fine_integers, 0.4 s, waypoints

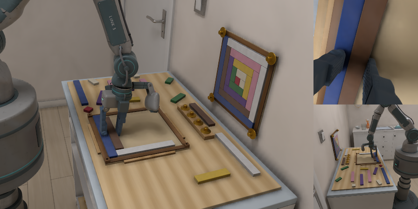R 411 -127 833, -12 0 -99, 99 0 -12, 34. Base. Camera 172 -997 1446, 35 80 -49, 93 -37 6
41132,-12655,83300,-21638,-21553,1221,3433,0,0,0

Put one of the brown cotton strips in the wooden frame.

41549,-12628,83603,-21639,-21534,1264,3392,8,-9,-1
